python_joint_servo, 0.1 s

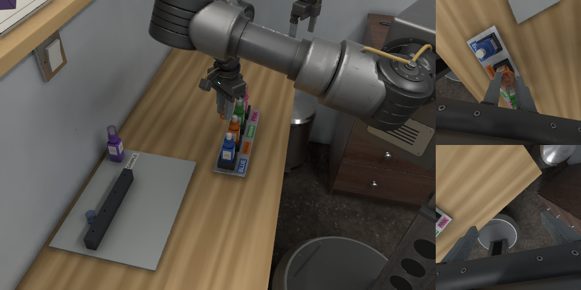R joints 107 33 -112 99 -76 12 155, 541 -265 204, 0 0 -100, 0 -100 0, 110. L joints 104 28 -115 114 -69 4 74, 477 205 157, 0 0 -100, 98 -17 0, 24. Torso joints 768. Base. Camera -69 847 815, 48 -55 -68, -73 -68 3
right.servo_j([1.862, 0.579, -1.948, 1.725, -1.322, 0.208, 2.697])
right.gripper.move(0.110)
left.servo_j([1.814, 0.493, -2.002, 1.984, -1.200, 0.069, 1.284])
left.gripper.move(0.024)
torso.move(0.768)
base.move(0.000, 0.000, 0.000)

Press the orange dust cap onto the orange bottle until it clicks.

right.servo_j([1.861, 0.577, -1.949, 1.724, -1.321, 0.207, 2.698])
left.servo_j([1.811, 0.438, -1.976, 2.005, -1.204, 0.073, 1.361])
left.gripper.move(0.014)
